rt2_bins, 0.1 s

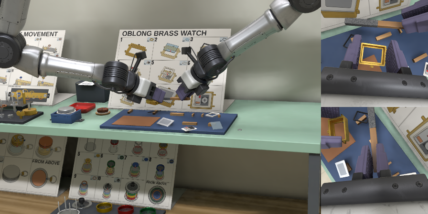R 307 -69 938, 35 65 -68, 88 -47 0, 11. L 280 19 936, 75 -43 -50, -50 -86 0, 45. Base. Camera -1285 -562 1331, 91 33 -25, 33 -94 -5

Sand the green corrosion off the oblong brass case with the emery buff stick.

0 118 126 128 135 124 127 255 129 128 129 132 132 128 160 128 128 128
